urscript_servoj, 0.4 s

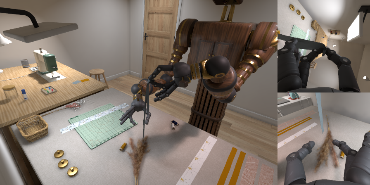R joints 11 9 89 62 -58 31, 652 -140 160, 61 68 -41, 74 -67 -1, 50, tips 0 -35 145, 23 103 129, 0 33 146, -23 103 129. L joints 42 -12 91 45 -84 139, 705 -37 455, 45 -83 -33, 15 -29 94, 0, tips 0 10 146, 23 -78 145, 0 -6 147, -23 -78 145. Torso joints 814. Camera 1168 295 687, -67 -59 -46, -67 74 3
servoj([0.1914, 0.1575, 1.5565, 1.0880, -1.0148, 0.5353]) # right
rq_move(154) # right
set_thumb([0.000, -0.035, 0.145]) # right
set_index([0.023, 0.103, 0.129]) # right
set_middle([0.000, 0.033, 0.146]) # right
set_ring([-0.023, 0.103, 0.129]) # right
servoj([0.7250, -0.2083, 1.5810, 0.7840, -1.4590, 2.4185]) # left
rq_move(255) # left
set_thumb([0.000, 0.010, 0.146]) # left
set_index([0.023, -0.078, 0.145]) # left
set_middle([0.000, -0.006, 0.147]) # left
set_ring([-0.023, -0.078, 0.145]) # left
set_torso([0.814])

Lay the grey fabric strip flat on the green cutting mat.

servoj([0.1914, 0.1403, 1.5588, 1.0688, -1.0166, 0.5383]) # right
set_middle([0.000, 0.032, 0.147]) # right
servoj([0.7401, -0.2080, 1.5924, 0.7908, -1.4581, 2.4297]) # left
set_thumb([0.000, -0.007, 0.138]) # left
set_middle([0.000, 0.019, 0.133]) # left
